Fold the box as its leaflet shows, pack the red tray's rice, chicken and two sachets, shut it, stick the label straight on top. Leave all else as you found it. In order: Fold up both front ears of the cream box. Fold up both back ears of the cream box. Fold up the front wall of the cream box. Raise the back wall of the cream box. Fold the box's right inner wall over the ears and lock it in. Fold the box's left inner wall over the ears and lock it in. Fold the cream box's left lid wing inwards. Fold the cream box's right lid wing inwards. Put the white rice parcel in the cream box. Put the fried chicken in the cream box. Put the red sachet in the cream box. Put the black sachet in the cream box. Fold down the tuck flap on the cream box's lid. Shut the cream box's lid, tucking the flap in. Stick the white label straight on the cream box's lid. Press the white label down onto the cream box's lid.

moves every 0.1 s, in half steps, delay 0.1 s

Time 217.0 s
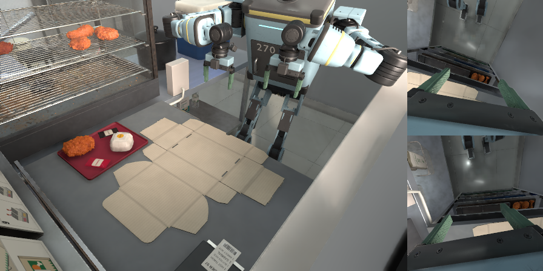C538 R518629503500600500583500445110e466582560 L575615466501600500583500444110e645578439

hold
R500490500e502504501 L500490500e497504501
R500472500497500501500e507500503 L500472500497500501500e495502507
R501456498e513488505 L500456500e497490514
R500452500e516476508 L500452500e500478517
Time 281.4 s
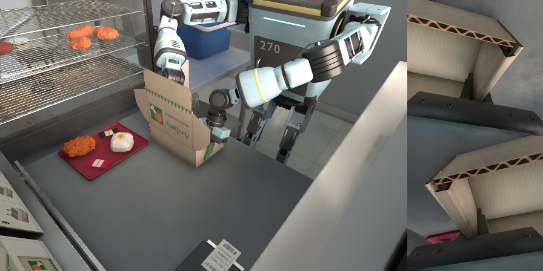C538 R460657453476593474575501434010e467564532 L503655415475593472575500433010e583567418

hold
L503520497
hold
L503534497
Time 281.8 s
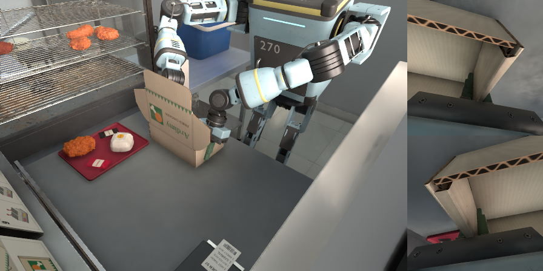C538 R460657453476593474575501434010e467564532 L503655415475593472575500434010e583567418

L503550497
L503552497
L503550497
hold
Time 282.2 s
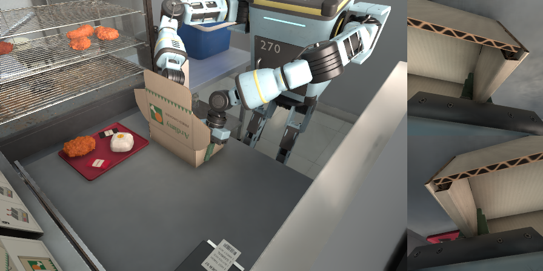C538 R460657453476593474575501434010e468564532 L503657415476593473575500434010e582568419

L502542494
L502528494
L500508494
L500502494
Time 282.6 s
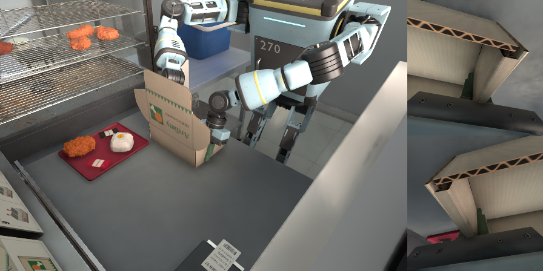C538 R460657453476593474575501434010e467564532 L503657415477594474575500433010e582568418

hold
hold
hold
L500502500500500500500
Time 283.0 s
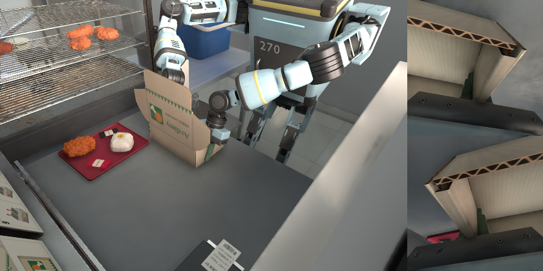C538 R460657453476593474575501434010e467564533 L503657415477594474575500433010e583568418

L500502500
L499502497
hold
L500500500500500500500
hold
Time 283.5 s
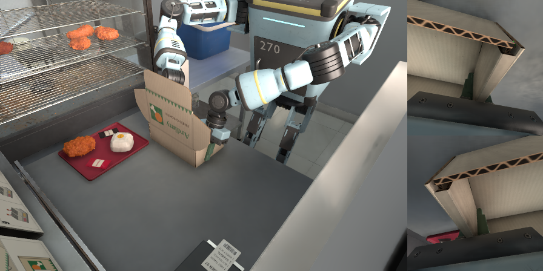C538 R460657453476593474575501434010e467564533 L503656415477594475575500433010e583568418

hold
L498502499
hold
L498502499500500500540
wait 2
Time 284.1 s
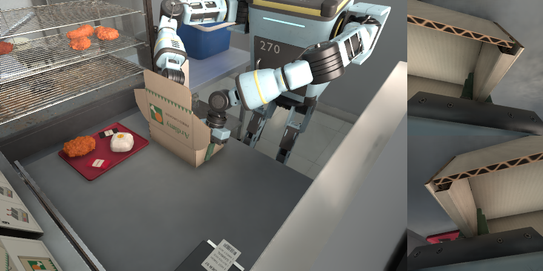C538 R460657453476593473575501434010e467564533 L503656415478594475575500433011e583568418

hold
R498510499499500502500
hold
L501500498499500502500
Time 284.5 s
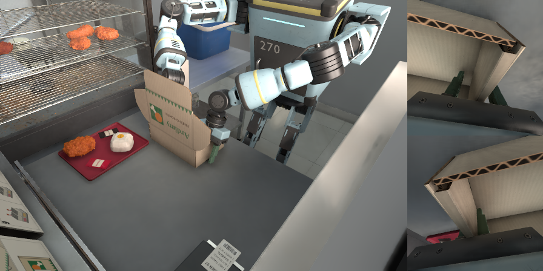C538 R460657453476593473575501434010e467564533 L503656415477594475575500433050e583568418

L500494496497500503500
L500468494495502502500
L499422497
R498514499 L503388493501500498500
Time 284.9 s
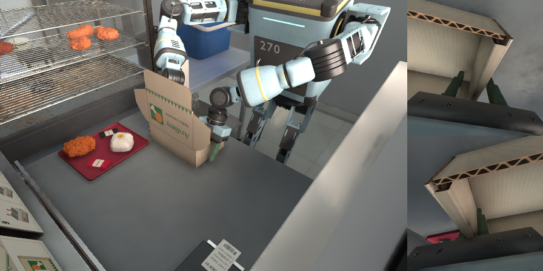C538 R460657453476593473575501434010e467564533 L503651415476593472574499433050e584565417

R498520499 L513382477504498495500
R498524499 L530400456509498488500
L546420430514498480500
L557434413516498474500
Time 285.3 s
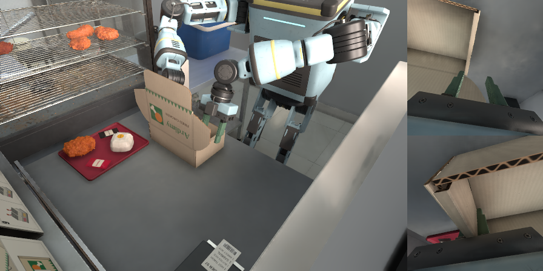C538 R460657453476593473575501434010e467564532 L508627408481595476575498433050e590552413

L561438408516498474500
L541448415514498480500
L497468430
L461486445501500496500
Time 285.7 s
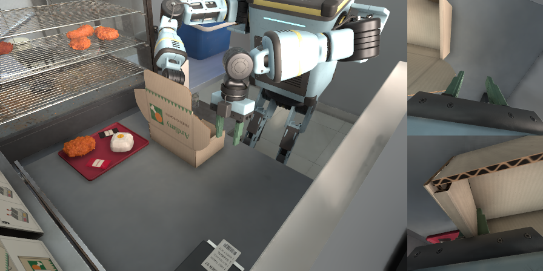C538 R460657453476593473575501434010e467564533 L518615390497599487575494434050e595549410

L448498469503500503500
L447506503509502516500
L468510528511504521500
L502510539508504518500
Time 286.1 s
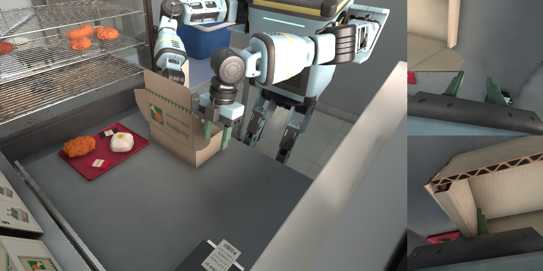C538 R460657453476593473575501434010e467564532 L508614387490599492574502433050e586554416

L524508543505502515500e573476455
L532510546505502515500e573476459
L524510556496502516500
L510508570484502520500
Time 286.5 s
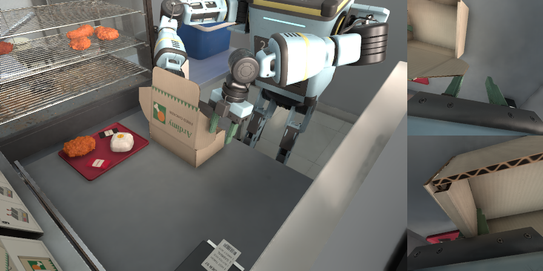C538 R460657453476593473575501434010e467564532 L514616397479598495572513432049e599551407

L490510571473502526500
L473514558464500531500e498464510
L467522543464502533500e478472517
L466530528464502533500e471500515
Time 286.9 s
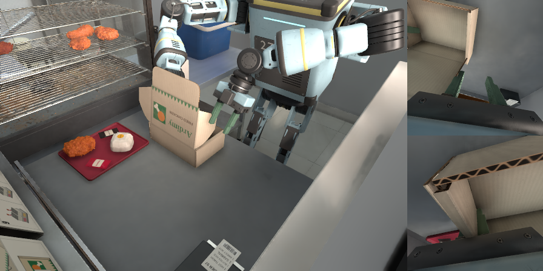C538 R460657453476593473575501434010e467564532 L512618410459588474570512429049e605544406

L463538514464500533500
L451538505468500527500
L438526504476500519500
L433512491485500511500
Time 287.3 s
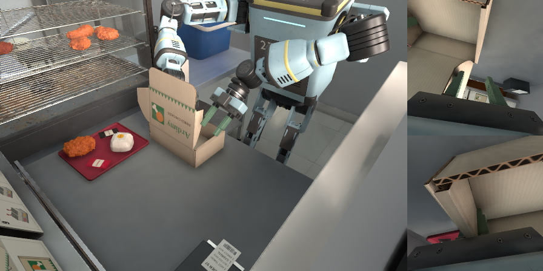C538 R460657453476593474575501434010e467564532 L504624413441568456567510426049e599547409

L435510479
L449506472
L463504473
L478502479
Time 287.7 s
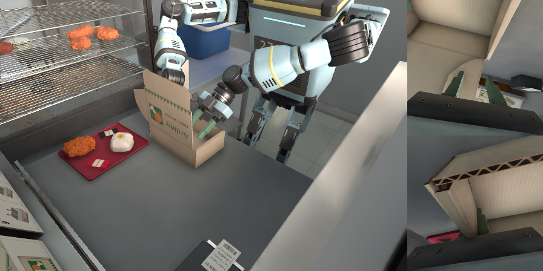C538 R460657453476593474575501434010e467564532 L492625410439564453566509426050e590553413

hold
hold
hold
hold
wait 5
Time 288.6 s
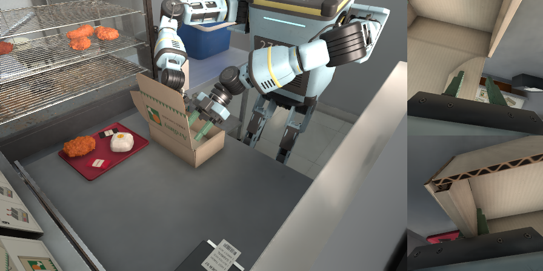C538 R460657453476593474575501434010e467564532 L491625408439564453566509426050e589553414

hold
L500504500501500498500
R498514499 L526508516513498483500
R500506500 L559512537527496468500
R522504493 L578512549535494458500
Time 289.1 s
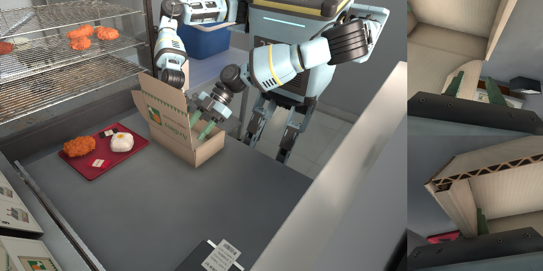C538 R460657453476593474575501434010e467564532 L495626411445572457568508427050e590552413

R551504483 L586514554539494453500
R571504476 L587514559541496454500
R573504477 L587514559541496454500
R571504478 L587516557539496453500
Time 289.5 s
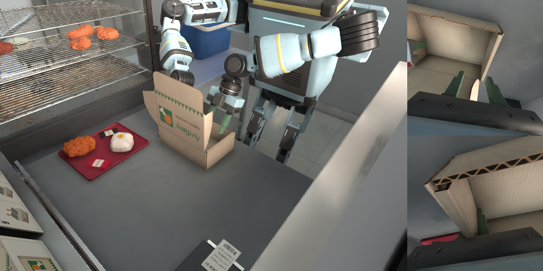C538 R471657450476593473576501434010e469564529 L513628422474594479572505431050e594546412

R571504478 L586516556539496455500e507512492
R549504484 L560510540527498468500
R522504493 L525504518
L505502504504500495500
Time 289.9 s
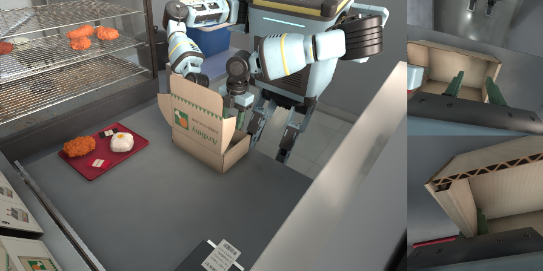C538 R482657446476593473576501435010e472565522 L527630431500600500574500433050e597548410

hold
hold
hold
hold
B502501500
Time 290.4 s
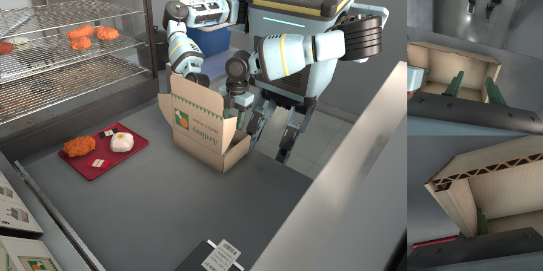C538 R483657446476593473576501435010e472565522 L527630431501600501574500433050e596548410

B512503500
B528506500
B542510501
R493510491502500501500 B550512501
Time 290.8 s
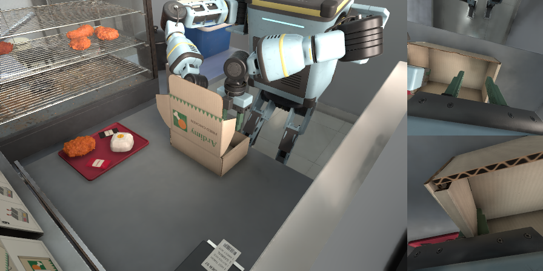C538 R480657441475593472576501435010e470565518 L524629426500600500574500433050e594548405

B552513501
B547511500
B535508500
B519505500
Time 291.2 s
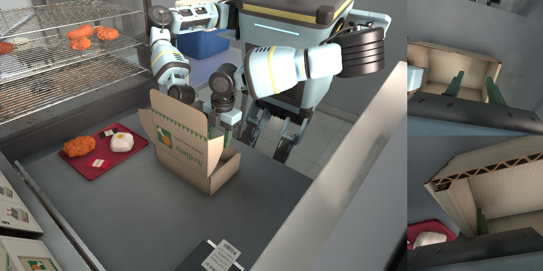C538 R469657420477593473576501435010e459565498 L514630405501600501575500433050e584548386

hold
hold
hold
hold
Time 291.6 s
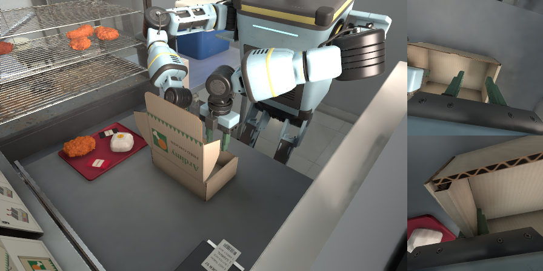C538 R468657418476593473576501435010e457565493 L513630403501600501575500433050e582548381

R498506499
hold
hold
R500500500500500500500
hold
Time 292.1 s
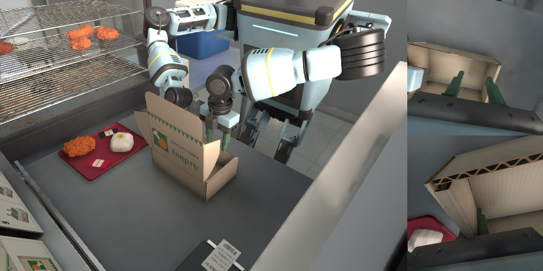C538 R468657418476593474576501435010e457565493 L513630403501600501575500433050e582548381

hold
hold
R500500500500500500540 L500548500500500500519
L498596499
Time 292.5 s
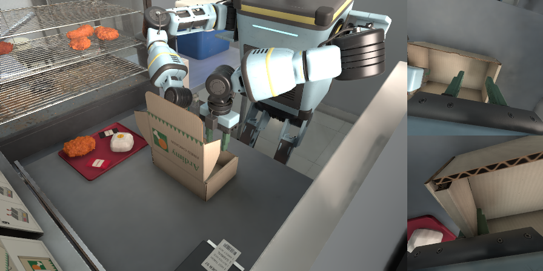C538 R468657418476593473576501435010e457565494 L512630403501600500575500433050e582548381

R499496502 L497620501
R498478499 L496610499
R500436500 L497582501
R499396502 L500550500e488526508
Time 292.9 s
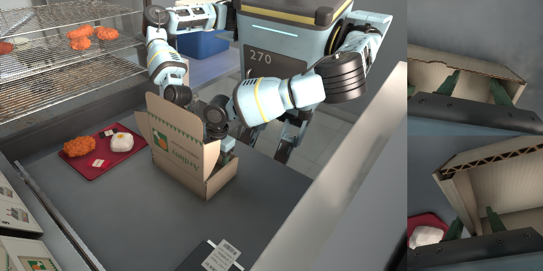C538 R468654418477594474576501435050e457563494 L512654403501600501575500433069e577562382

R484378509504500500500 L500532500
R467390519510502495500 L502532501
R437414531517502489500 L502532501
R412434541522502487500
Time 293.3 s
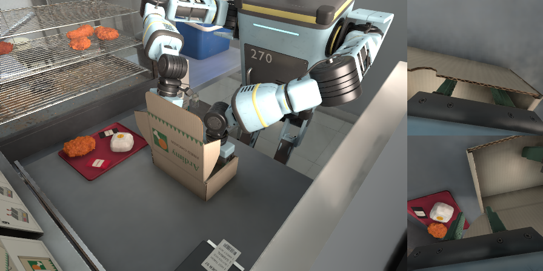C538 R463629421478595478575502434050e455550501 L512658403500600500575500433069e576565383

R399440547527504487500 L502532501
R400440539525504486500
R415458493516500491500
R435478447504500495500
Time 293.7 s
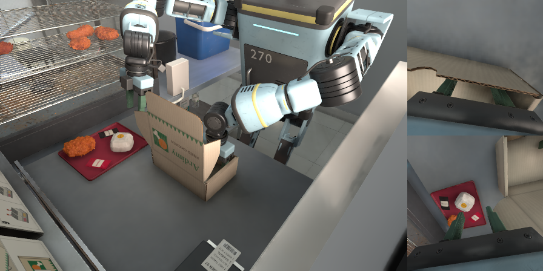C538 R443616430488599495574506433050e453546508 L512658403501600500575500433069e576565383

R480496435492498493500e517512455
R521506450482496487500e502508490
R546512496478496485500
R557514541478498490500
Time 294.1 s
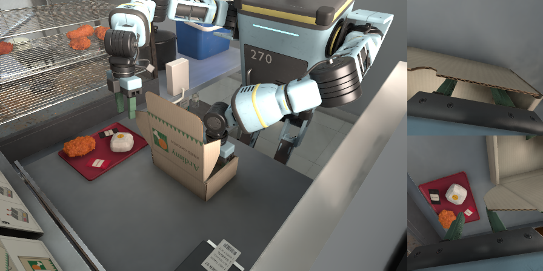C538 R442616419496599487576495435050e455549500 L512658403501600500575500433069e576565383

R564510546478498500500
R571510527476498512500
R568510502472498523500
R556514483468500528500e502480511
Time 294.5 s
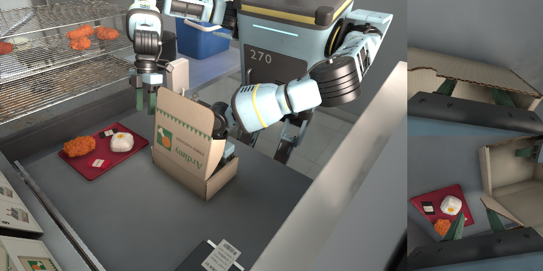C538 R456618428492595470577487437049e450548517 L512658403501600500575500433069e576565383

R540518473463500531500e504490495
R527526469463498531500e498520489
R516538470464498531500e494546481
R509540460470500529500
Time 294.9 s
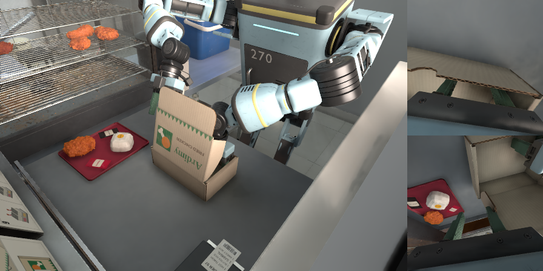C538 R465620424472579446580488441049e450547518 L512658403500600500575500433069e576565383

R509526442476500525500
R504514433484500515500
R492510431493500508500
R481508437
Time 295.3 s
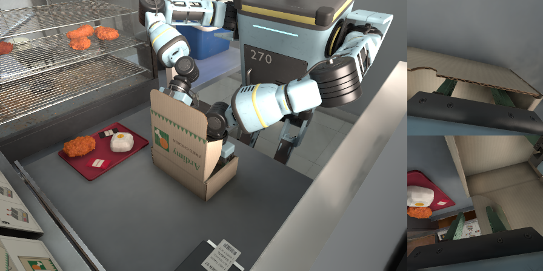C538 R467625412462565434582490443049e451557509 L512658403501600500575500433069e576565383

R476506450
R480504469
R486502486
hold
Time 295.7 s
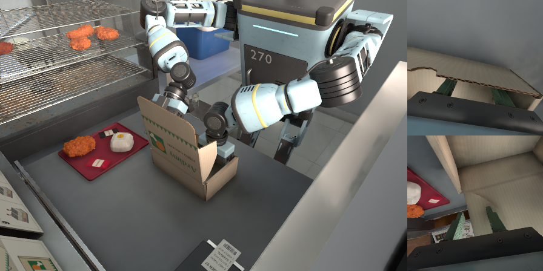C538 R463626404461564434582491443050e453558503 L512658403501600500575500433069e576565383

hold
hold
R495502496
hold
hold
R495504496
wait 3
R514504509508502495500
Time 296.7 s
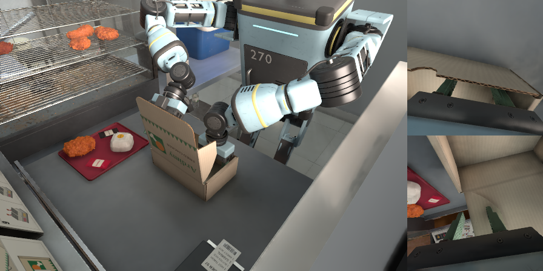C538 R463625404461564434582491443050e453558503 L512658403501600500575500433069e576565383

R552502539523504485500e507464494
R578502566535506477500
R581506584540506474500
R561510575535504477500 L502514501
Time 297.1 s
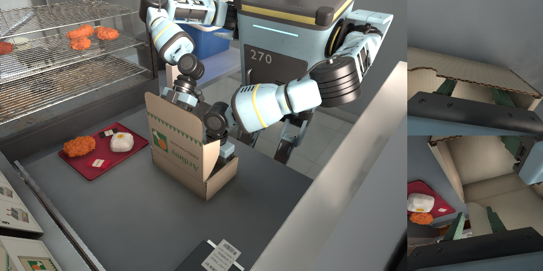C538 R475625414467579448579492439050e454552502 L512658403501600500575500433069e576565383

R529508541519502488500 L502476501
L502434501
L498402499
L501402503e516438498
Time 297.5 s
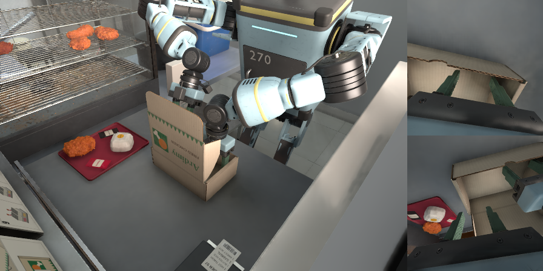C538 R480626422473587458577494437050e454549503 L511649402501600500575500433069e577561382

L501406503
L499424502
L500464500
L500492500
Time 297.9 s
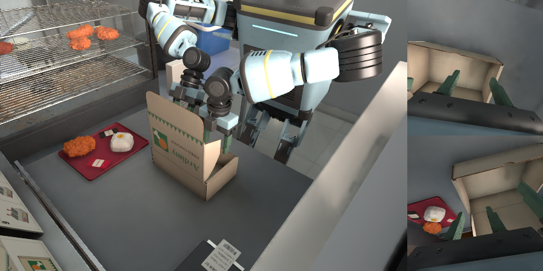C538 R480626422473587458577494437050e454549503 L512630403500600500575500433069e581549381

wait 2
L500504500
hold
R501502503 L502506501
hold
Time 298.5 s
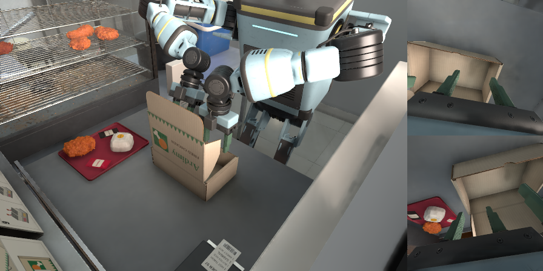C538 R481626422473587458577494437050e454549503 L512630403501600501575500433069e581549381

hold
hold
R472514539512524492540 L543498478496502483500
R443526577521548484540e486500537 L585496457489504468500
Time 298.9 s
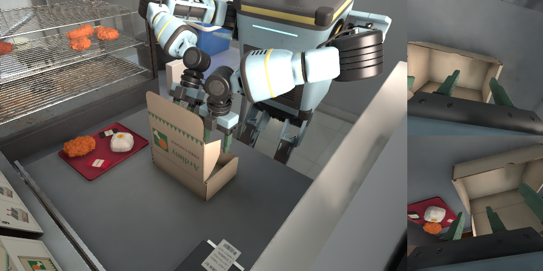C538 R480626423473587459576494436050e454549503 L513631402502600500574499433069e581549381

R428530588524558483540 L602494451486504463500
R421530577524558483530 L602494451487504461500e519480494
R409532542516552487500 L603492449486504458500e516478498
R396530503507546494500 L600492446485504460500e516482498
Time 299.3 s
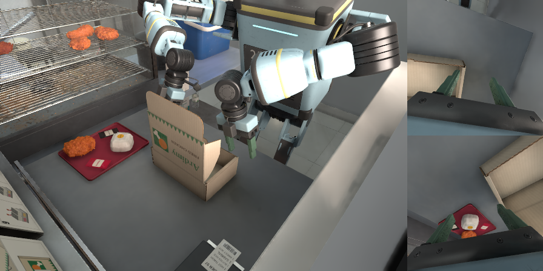C538 R464632440473595486543499410098e451550512 L534629392529595490568472432069e586545380

R392530480503542497500 L580490436487502467500
R393528468501538496500 L553486422490502477500
R393530466501538498500 L511482410495500492500
R401526467500534500500 L472478404497500503500
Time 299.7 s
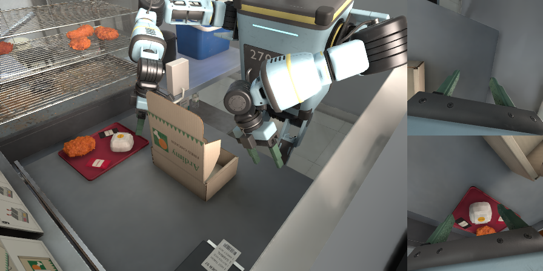C538 R441639436473596497513501401098e451556509 L548626377547586481559453434069e590542378

R438516478498520499500 L453478399499500508500
R478506491498508499500 L450478400498500510500
L452476400498498512500e470516510
L457478406498498512500
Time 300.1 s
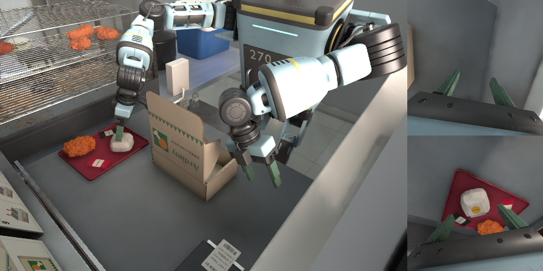C538 R430642432474597501499501400098e453561503 L539621355542589481563457435069e588545378

L471488442
L489498479
hold
hold
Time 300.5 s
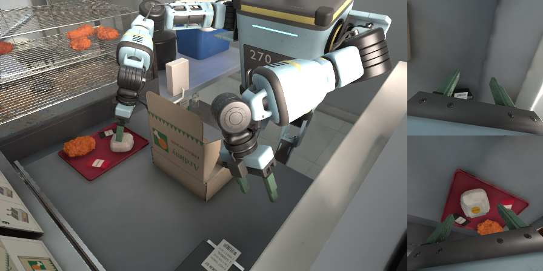C538 R430642432474596501500501400098e453561503 L534619345538590481565459436069e583548380

hold
hold
L498500499
L497498501
hold
